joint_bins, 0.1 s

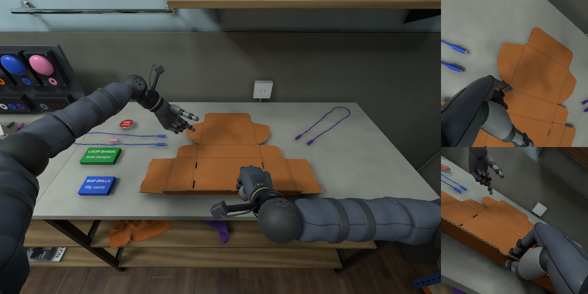R joints 65 29 -92 132 9 -88 93, 440 12 89, 28 19 -94, 93 17 31, 0, tips 15 34 124, 21 46 124, 5 47 124, -13 47 122, -28 49 109. L joints 72 45 -71 68 105 -68 85, 650 205 128, -7 -92 -38, -45 -31 84, 69, tips 15 10 124, 15 -104 124, 6 -44 74, -10 -40 66, -21 -39 60. Torso joints 630. Base. Head 10 45. Camera 130 14 563, 69 12 -71, 18 -98 0

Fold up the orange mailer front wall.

131 128 133 131 134 125 126 0 128 128 128 128 128 128 128 128 128 128 128 128 128 128 128 125 129 129 122 134 127 132 183 128 128 128 128 128 128 128 128 128 128 128 128 128 128 128 129 128 128 128 128 128
